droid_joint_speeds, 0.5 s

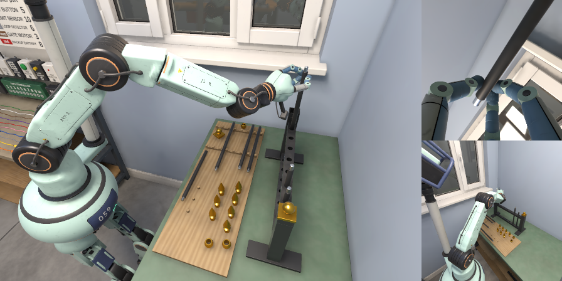R joints -23 38 78 -52 -42 -49, 686 429 434, 58 81 -1, -81 58 0, 7, tips 0 -21 146, 5 4 146, -5 4 146. Torso joints 304. Base. Camera 646 -309 787, -27 69 -67, 95 32 -5

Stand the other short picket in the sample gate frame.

[0.01, 0.22, 0.09, 0.22, -0.20, -0.31, 0.90, 0.000, 0.000, 0.000, 0.000, 0.000, 0.000, 0.000, 0.000, 0.000, 0.000, 0.000, 0.000, 0.000]
